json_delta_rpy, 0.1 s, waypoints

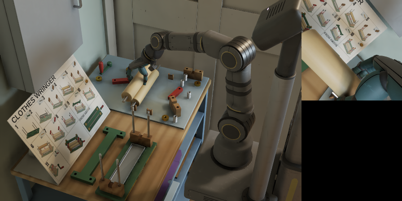R 463 -105 211, -9 0 -100, 100 -1 -9, 35, tips 12 15 104, 18 62 106, 3 64 105. Base. Camera -86 1102 1249, 29 -70 -65, -93 -38 -1

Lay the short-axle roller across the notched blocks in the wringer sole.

{"arm": {"position": {"x": -9.5, "y": 84.4, "z": 27.0}, "rotation": {"roll": 0.0, "pitch": -0.4, "yaw": -0.1}, "grip": 0.26, "thumb": {"thumb_x": 1.4, "thumb_y": 20.7, "thumb_z": -4.9}, "index": {"index_x": -0.7, "index_y": -14.4, "index_z": -3.2}, "middle": {"middle_x": 0.2, "middle_y": -7.8, "middle_z": -2.1}}, "base": {"forward": 0.0, "left": 0.7, "turn_left": 0.0}}
